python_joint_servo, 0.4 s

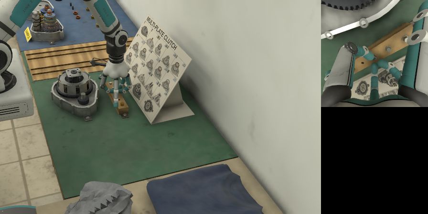R joints -22 42 108 -1 30 22, 524 184 842, 0 -1 -100, 100 -1 0, 16, tips 0 -16 133, 111 -36 131, 9 13 132, -9 13 132, -113 -36 129. Torso joints 724. Base. Camera 62 -1268 1859, 34 74 -58, 92 -38 6
arm.servo_j([-0.377, 0.735, 1.891, -0.009, 0.520, 0.391])
arm.gripper.move(0.016)
arm.move_thumb(0.000, -0.016, 0.133)
arm.move_index(0.111, -0.036, 0.131)
arm.move_middle(0.009, 0.013, 0.132)
arm.move_ring(-0.009, 0.013, 0.132)
arm.move_little(-0.113, -0.036, 0.129)
torso.move(0.724)
base.move(0.000, 0.000, 0.000)

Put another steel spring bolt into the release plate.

arm.servo_j([-0.377, 0.766, 1.882, -0.009, 0.497, 0.390])
arm.move_thumb(0.000, -0.015, 0.133)
arm.move_index(0.113, -0.037, 0.129)
